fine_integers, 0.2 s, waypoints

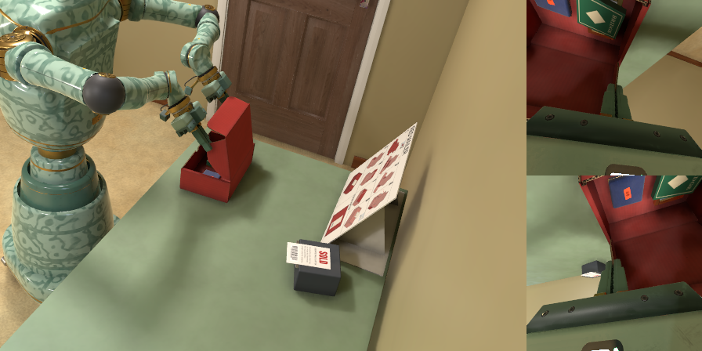R 551 -67 934, 68 -1 -74, 3 100 1, 2. L 552 149 937, 68 1 -73, -4 100 -2, 2. Base. Camera 965 -1319 1830, -15 79 -59, 94 29 15
55114,-6676,93442,377,23964,16,184,55172,14899,93735,-547,23872,-48,182,0,0,0

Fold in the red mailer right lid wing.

53080,-6603,91433,378,22205,91,0,53146,14972,91432,-512,22199,-64,0,10,5,3
